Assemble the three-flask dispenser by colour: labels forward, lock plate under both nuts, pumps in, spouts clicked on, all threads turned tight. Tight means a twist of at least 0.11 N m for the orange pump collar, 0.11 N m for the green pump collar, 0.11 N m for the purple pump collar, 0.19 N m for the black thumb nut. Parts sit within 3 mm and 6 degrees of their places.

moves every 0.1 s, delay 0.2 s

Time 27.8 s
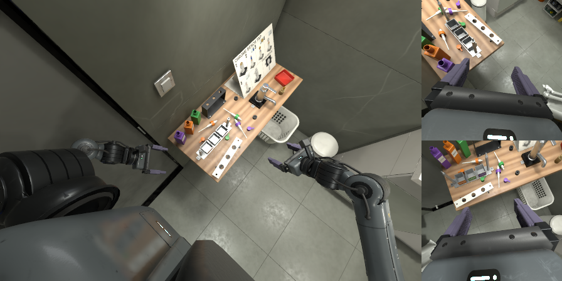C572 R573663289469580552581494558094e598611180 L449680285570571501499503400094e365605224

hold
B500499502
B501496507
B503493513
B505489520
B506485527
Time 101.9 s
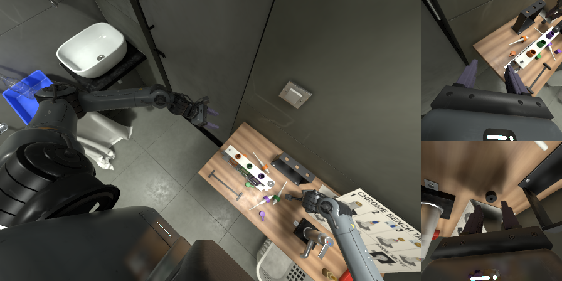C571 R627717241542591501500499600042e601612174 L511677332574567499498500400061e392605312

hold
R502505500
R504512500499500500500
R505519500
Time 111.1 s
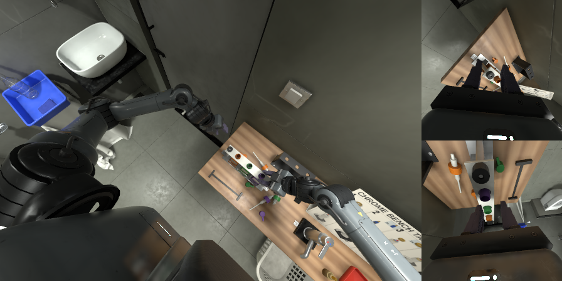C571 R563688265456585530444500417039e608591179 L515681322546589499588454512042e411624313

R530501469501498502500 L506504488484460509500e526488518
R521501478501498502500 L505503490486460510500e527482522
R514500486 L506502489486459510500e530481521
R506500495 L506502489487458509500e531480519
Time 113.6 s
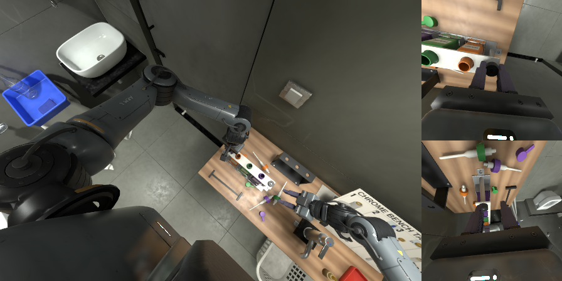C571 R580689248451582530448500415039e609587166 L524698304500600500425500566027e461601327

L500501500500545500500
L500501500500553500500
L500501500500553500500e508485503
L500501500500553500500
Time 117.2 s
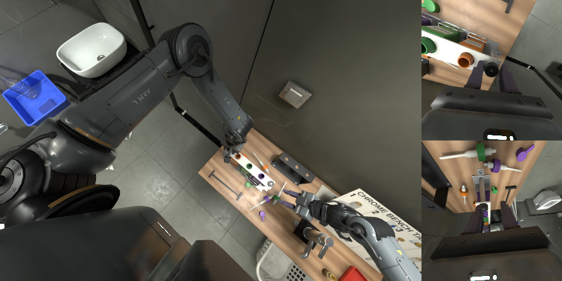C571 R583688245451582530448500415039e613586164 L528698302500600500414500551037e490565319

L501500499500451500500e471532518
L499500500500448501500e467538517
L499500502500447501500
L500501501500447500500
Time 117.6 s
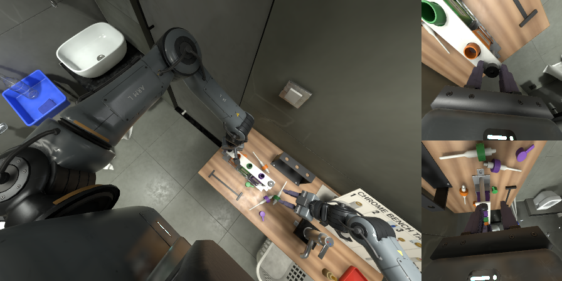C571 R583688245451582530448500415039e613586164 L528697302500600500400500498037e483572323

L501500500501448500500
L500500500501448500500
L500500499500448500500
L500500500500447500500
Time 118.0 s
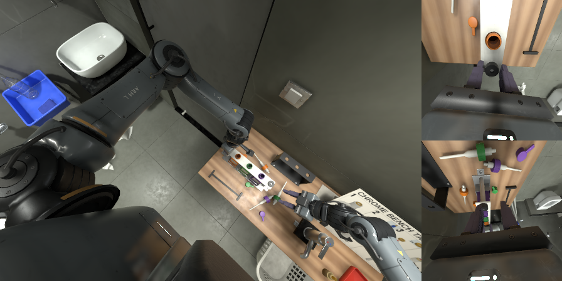C571 R580689248451582530448500415039e609587166 L524698304499600500432500427037e471583329

L500500500500447500500
L500500500500447500500
L500501500501447500500
L500501500501448500500e498508498
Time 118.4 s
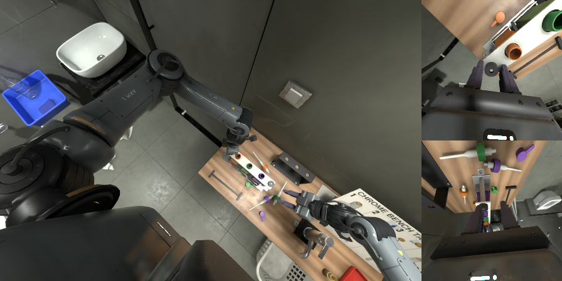C571 R580689248451582530448500415039e609587166 L524698304500600499505500400037e467590329

L500500499500448500500
L501499500500447500500
L500501500500447500500
L500500500500448500500
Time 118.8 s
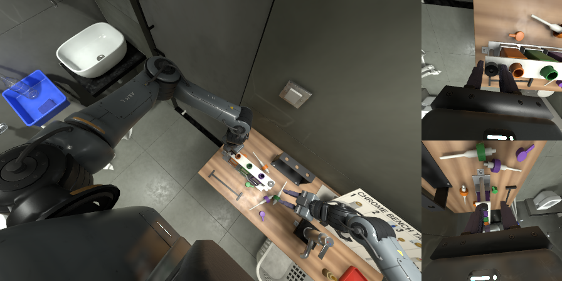C571 R583688245451582530448500415039e613586164 L528697302500600500575500434037e468594326

L500500500500448500500
L500500500500447500500e496510497
L500500500500447500500
L500500501501447500500e499503499
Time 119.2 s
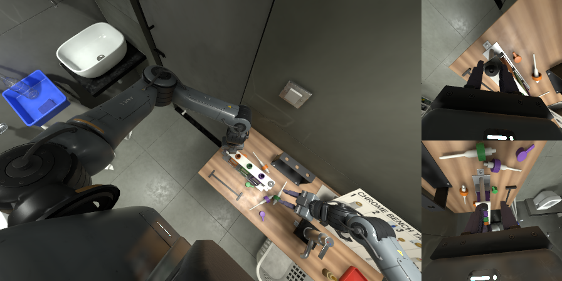C571 R583688245451582530448500415039e613586164 L528697302500600500600500508037e464600325

L499501500500448501500
L501500500500448500500e502498500
L500500499500447500500
L501499500500447500500e500500500
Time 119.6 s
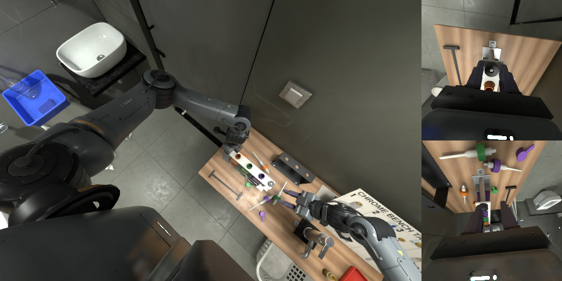C571 R580689248451582530448500415039e609587166 L524698304500600500564500577037e460604326

L499501500500447500500e502497501
L501500500500447500500e501498501
L500500500500447500500e500498501
L499500499500448500500
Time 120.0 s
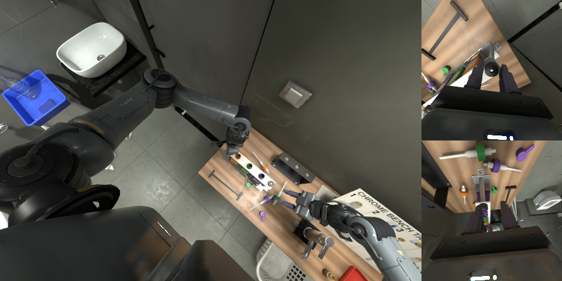C571 R580689248451582530448500415039e609587166 L524698305500600500489500599037e460603326

L500499500500448500500e497507497
L500501500500447500500
L500500500500461500500
L499500500500483500500
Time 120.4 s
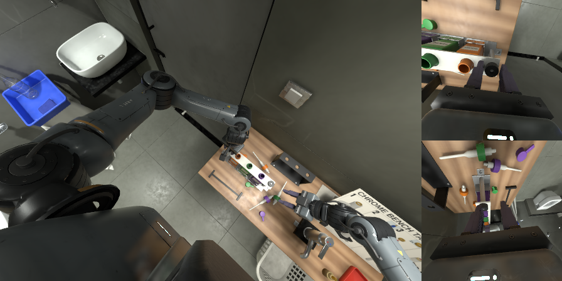C571 R583688245451582530448500415039e613586164 L528697302500600500421500562037e463604324

L500500501500496500500
L500500500500500500485
hold
L500500500
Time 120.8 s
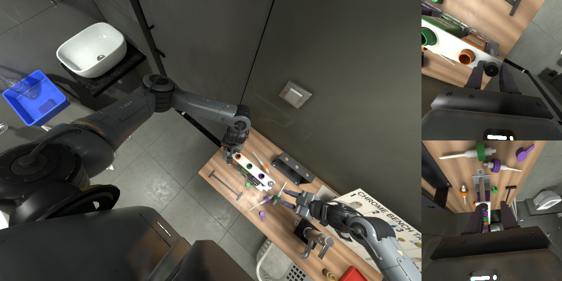C571 R583688245451582530448500415039e613586164 L528698302500600500408500540037e462606323

hold
hold
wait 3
L500500500500522500500
L500500500500544500500e506488505
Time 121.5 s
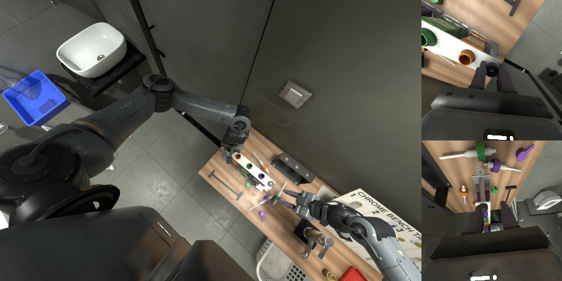C571 R583688245451582530448500415039e613586164 L528697302500600500408500540027e462606323

L500500500500551500500
L501500500500552500500
L501500500500553500500
L501500500500552500500e507487503
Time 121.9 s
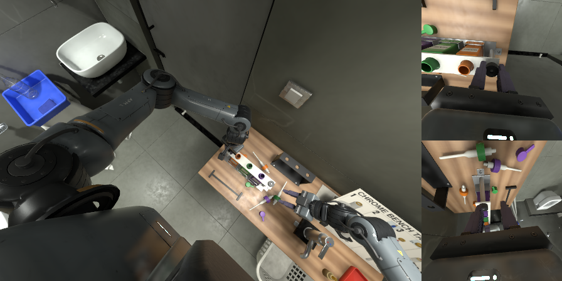C571 R580689248451582530448500415039e609587166 L524698304500600500440500580027e460603327

L501500500500552500500
L501500500500552500500
L501500500500552500500e508486503
L501500499500553500500
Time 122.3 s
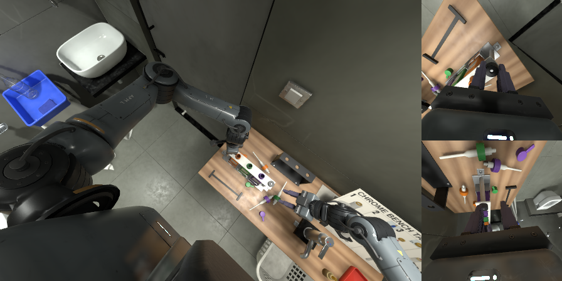C571 R583688245451582530448500415039e613586164 L528698302500600500516500599027e466597325

L501500499500553500500
L501500499500552500500e508485501
L501500499499552500500
L500500499499552500500
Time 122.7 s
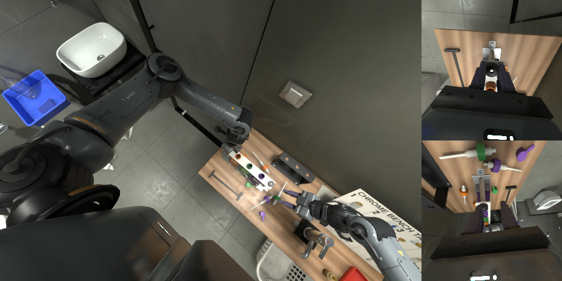C571 R580689248451582530448500415039e609587166 L524698305499600500581500558027e466592329

L500500499499553500500e510484500
L500500499499553500500
L500500499499552500500
L500500499500552500500e508491498
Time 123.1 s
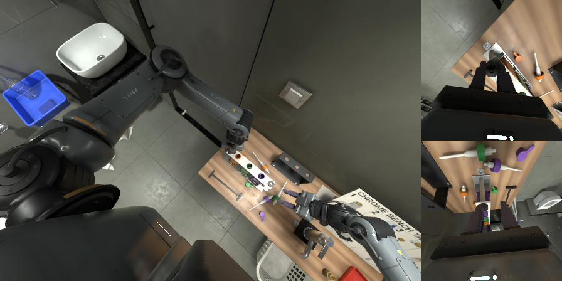C571 R583688245451582530448500415039e613586164 L528698302500600500598500482027e473585327

L500500499500553500500e507493498
L500500499500552501500e502499499
L500500499500552501500e499502500
L500500500500552500500e500500500
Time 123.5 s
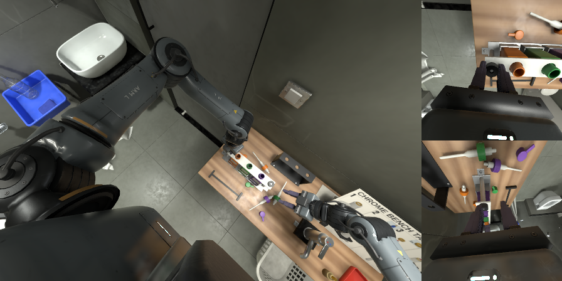C571 R583688245451582530448500415039e613586164 L528698302500600500556500417027e477580326

L500500500500553500500e500501500
L500500500500553500500e500500500
L500500500500552500500e500499500
L500500500500552500500e500499500
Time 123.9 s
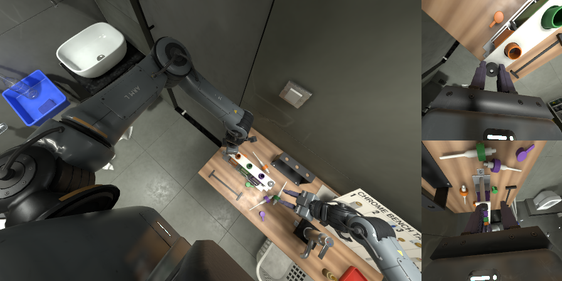C571 R583688245451582530448500415039e613586164 L528698302500600500480500402027e477580326

L500500500500552500500e500500500
L500500500500552500500e500501500
L500500500500552500500
L500500500500551500500
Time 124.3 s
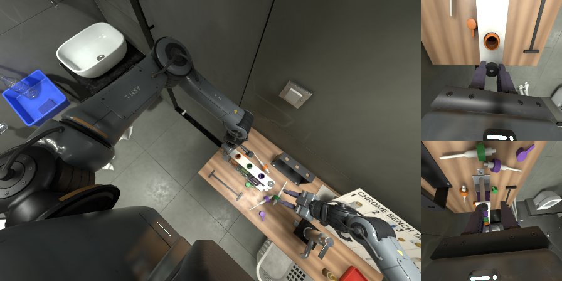C571 R583688245451582530448500415039e613586164 L528698302500600500416500446027e477580326

L500500500500543500500
L500500500500534500500
L501501499500531500500e523475488
L501500500500523500510e530469483
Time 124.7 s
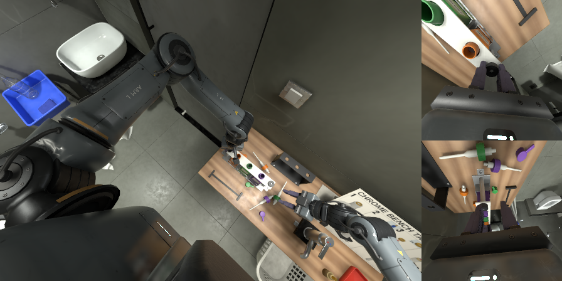C571 R580689248451582530448500415039e609587166 L524699304500600500401500515027e476577327

L500500500500511500500
hold
hold
hold
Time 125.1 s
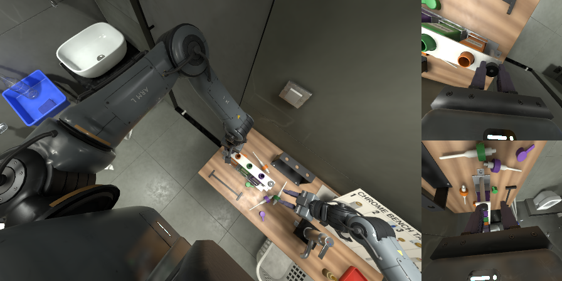C571 R583688245451582530448500415039e613586164 L528698302500600500412500547027e488567321

hold
L500500500500488500500
L501500500500468500500e488515508
L500501500500454500500e478525513
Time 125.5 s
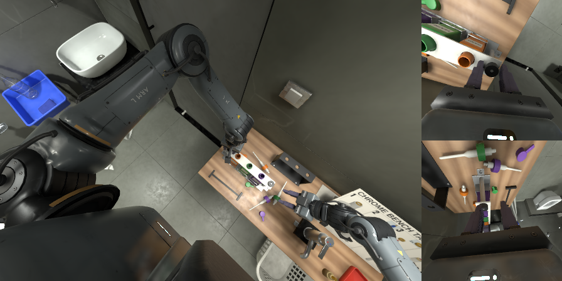C571 R580689248451582530448500415039e609587166 L524699304500600500412500547037e484568323

L499500501500449500500e476529512
L499500501500449501500
L500500500500449500500
L500501499501449500500
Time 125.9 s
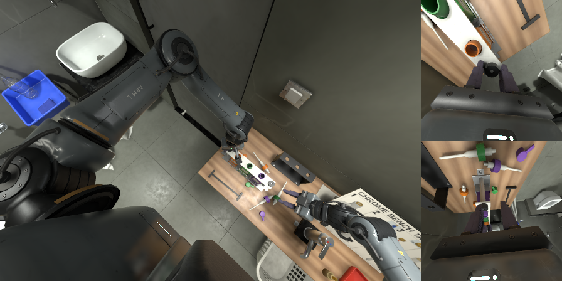C571 R580688248451582530448500415039e609586166 L524698304500600500401500488037e476577327

L500500500500449500500
L501500500500449500500
L500500500500449500500
L500500500500449500500
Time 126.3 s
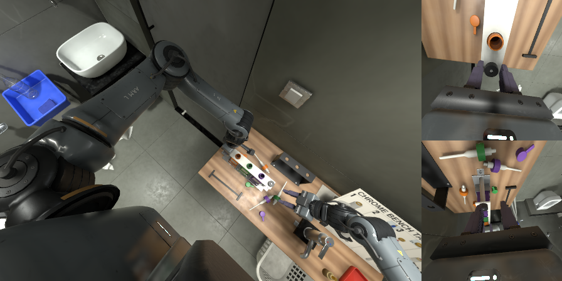C571 R580689248451582530448500415039e609587166 L524699304500600500446500416037e470586329

L500500500500450500500
L500500500500450500500
L500501500500449500500
L500500500500449501500e498508498
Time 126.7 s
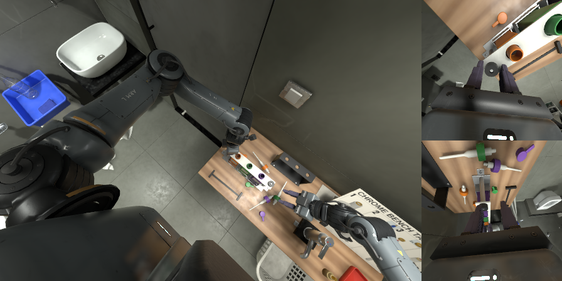C571 R580689248451582530448500415039e609587166 L524699304500600500510500401037e466591329

L500500500500449501500
L501500500501449500500
L500501500501449500500
L500500500500449500500
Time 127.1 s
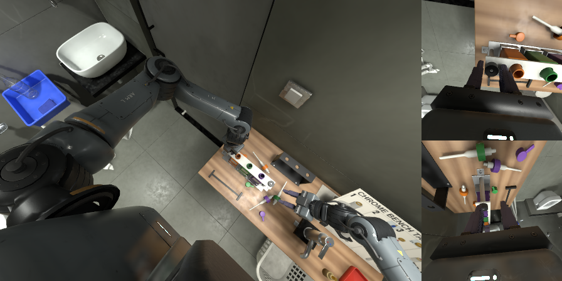C571 R580689248451582530448500415039e609587166 L524698304500600500577500436037e464596328

L500500500500449500500e494509498
L500500500500449500500
L500500500500449500500
L500500500500449500500e499503499
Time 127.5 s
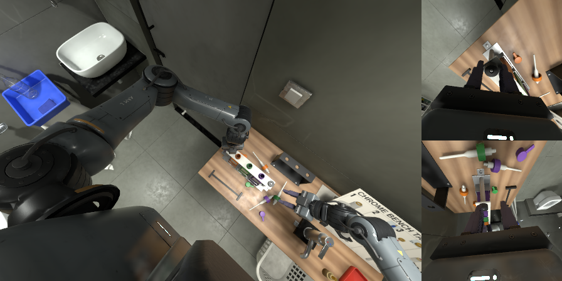C571 R580689248451582530448500415039e609587166 L524699304500600500600500508037e461601327

L500500499500449500500
L501499500500449500500e500502499
L499501500500449501500e502497501
L500500501500449500500e501499500
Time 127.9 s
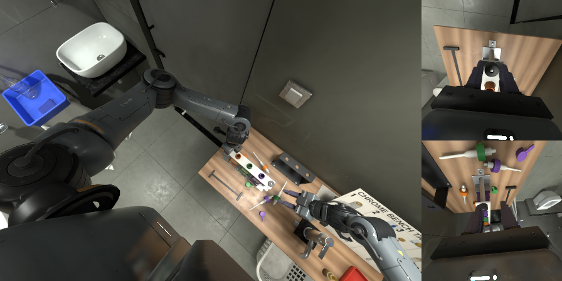C571 R580689248451582530448500415039e609587166 L525698304500600500565500576037e459604326

L500500500500449500500e501498500
L499500499500449500500e500500500
L501500500500449500500e500501500
L500500500500449500500e500501500
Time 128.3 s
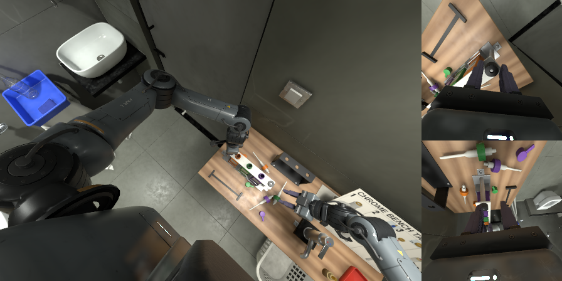C571 R583688245451582530448500415039e613586164 L528698302500600500494500600037e463603324

L500499500500449500500
L500500500500461500500
L500501500500481500500
L500500500
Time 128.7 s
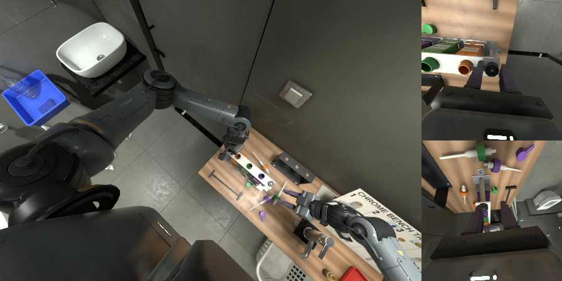C571 R580689248451582530448500415039e609587166 L524698304500600500426500567037e459605326

hold
L500500500500501500485
L500500500
L500500500500500500500
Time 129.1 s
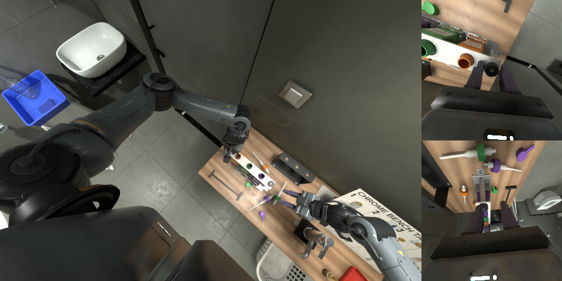C571 R580689248451582530448500415039e609587166 L524699304500600500415500553037e459606325

hold
hold
hold
hold
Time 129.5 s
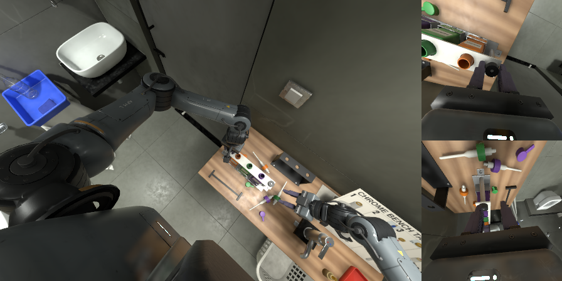C571 R580689248451582530448500415039e609587166 L524699304500600500416500554027e459606325

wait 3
L500500500500522500500e504492503
L500500500500545500500
L500500500500553500500
L500500500500553500500
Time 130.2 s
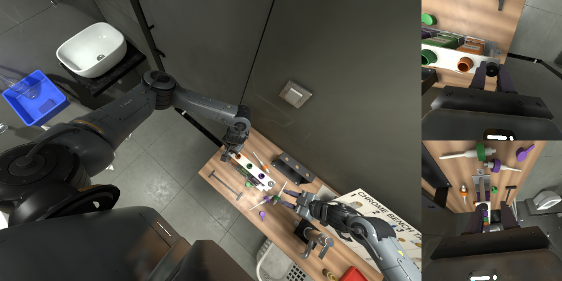C571 R580689248451582530448500415039e609587166 L524699304500600500430500572027e459605326

L500500500500553500500e506486504
L500500500500553500500
L500500500500553500500
L500500500500553500500
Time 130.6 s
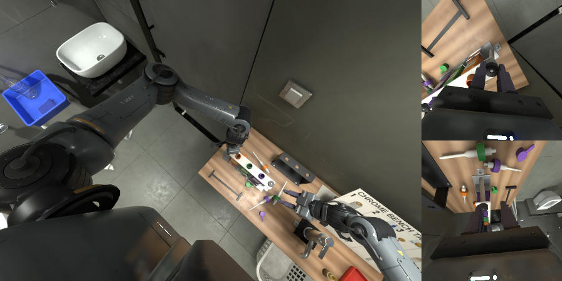C571 R580689248451582530448500415039e609587166 L524699304500600500503500600027e462599328

L500500500500553500500e509485502
L500500500500553500500
L500500499500553500500
L500500499500553500500
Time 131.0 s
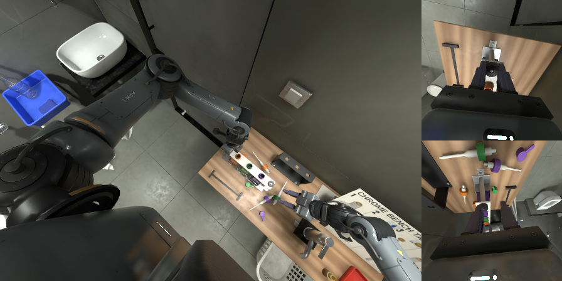C571 R583688245451582530448500415039e613586164 L528698302500600500575500567027e469593326

L500500499500553500500e512483500
L500500499500553500500
L500500499500554500500
L500500499500554500500
